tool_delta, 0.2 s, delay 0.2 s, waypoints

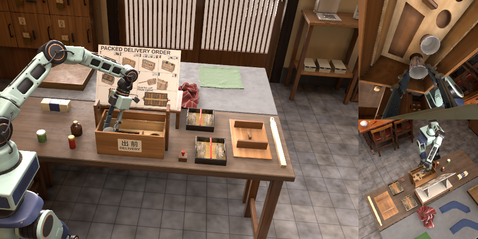R -279 1018 1345, -31 91 -27, 66 0 -75, 55. Base. Camera 1931, 3 58 82, 100 -5 0

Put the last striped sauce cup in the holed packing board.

R517500536500500500490 B500500500
